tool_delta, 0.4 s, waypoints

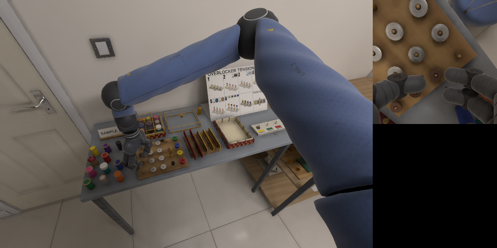R -212 616 404, 0 100 0, -46 0 -89, 23, tips 0 -24 159, 15 22 160, -15 22 160. Base. Head 4 43. Camera 659, 0 69 73, 100 0 0

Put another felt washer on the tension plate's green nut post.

R501501521500500500499t500501500i500500500m500499500 B500500500 E500500
